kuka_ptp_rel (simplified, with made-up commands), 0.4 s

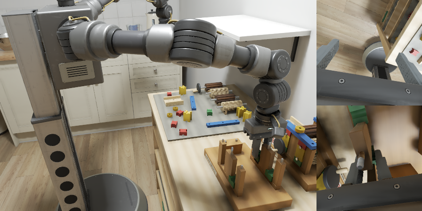R joints 97 51 -124 61 -67 18 20, 553 -572 81, 0 0 -100, -99 14 0, 23. L joints 118 34 -125 97 -70 21 149, 551 310 220, 0 0 -100, 0 -100 0, 110. Torso joints 740. Base. Camera 85 -1048 575, 25 85 -46, 95 -31 -5

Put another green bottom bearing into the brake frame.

R: PTP_REL {A1 -0.85, A2 -0.45, A3 -0.92, A4 -0.59, A5 1.45, A6 0.66, A7 0.33}
R: GRIP(37.5)
L: PTP_REL {A1 0.04, A2 0.04, A3 0.03, A4 0.14, A5 -0.01, A6 -0.04, A7 0.09}
